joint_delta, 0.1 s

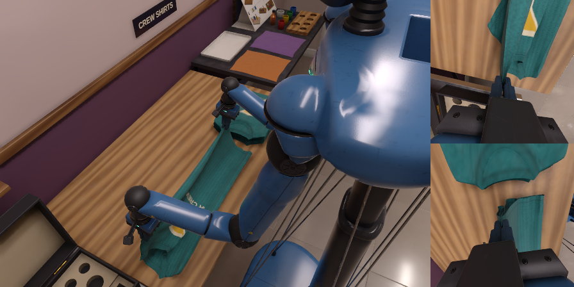R joints 12 8 101 1 -103 78, 495 -297 152, 10 0 -99, -99 0 -10, 5. L joints 15 9 100 1 -103 -104, 494 319 152, 10 0 -100, -100 0 -10, 7. Torso joints 796. Base. Camera -8 702 1144, 35 -62 -70, -89 -46 -3

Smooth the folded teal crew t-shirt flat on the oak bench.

R496513470496513503502 L498510473499516502499 B500500500
